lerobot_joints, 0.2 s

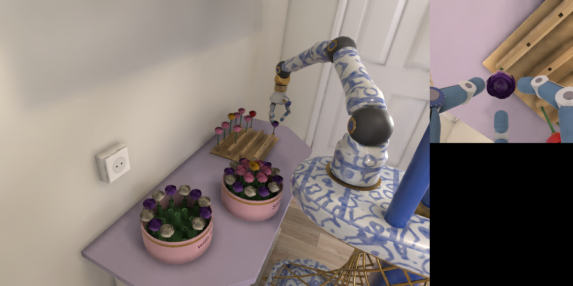R joints 63 60 29 69 -29 58 -48, 457 -430 130, 0 0 -100, 95 30 0, 44, tips 0 -30 147, 26 14 146, -26 15 146. Torso joints 583. Base. Camera 96 815 725, 43 -74 -52, -86 -51 3
{"j1.pos": 63.0, "j2.pos": 59.8, "j3.pos": 29.0, "j4.pos": 69.1, "j5.pos": -29.3, "j6.pos": 58.2, "j7.pos": -48.4, "grip.pos": 31, "thumb_x.pos": 0.0, "thumb_y.pos": -30.1, "thumb_z.pos": 146.7, "index_x.pos": 25.9, "index_y.pos": 14.5, "index_z.pos": 146.5, "middle_x.pos": -26.0, "middle_y.pos": 14.8, "middle_z.pos": 146.2, "t1.pos": 583.1, "forward.pos": 0.0, "left.pos": 0.0, "turn_left.pos": 0.0}

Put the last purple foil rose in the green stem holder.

{"j1.pos": 62.9, "j2.pos": 59.7, "j3.pos": 28.9, "j4.pos": 69.4, "j5.pos": -29.4, "j6.pos": 57.7, "j7.pos": -48.2, "grip.pos": 31, "thumb_x.pos": 0.0, "thumb_y.pos": -29.5, "thumb_z.pos": 146.7, "index_x.pos": 25.6, "index_y.pos": 14.4, "index_z.pos": 146.4, "middle_x.pos": -26.5, "middle_y.pos": 14.5, "middle_z.pos": 146.1, "t1.pos": 583.1, "forward.pos": 0.0, "left.pos": 0.0, "turn_left.pos": 0.0}
